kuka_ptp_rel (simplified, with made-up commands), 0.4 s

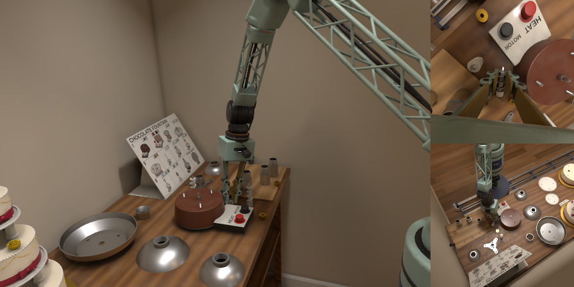R joints 33 46 110 26 22 -9, 688 -356 39, 13 11 -98, 73 66 17, 22. Torso joints 102. Camera 286 709 665, 37 -87 -33, -93 -36 -7

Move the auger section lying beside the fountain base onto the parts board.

PTP_REL {A1 0.16, A2 -2.75, A3 -0.15, A4 -2.35, A5 2.32, A6 6.00}
GRIP(10.6)
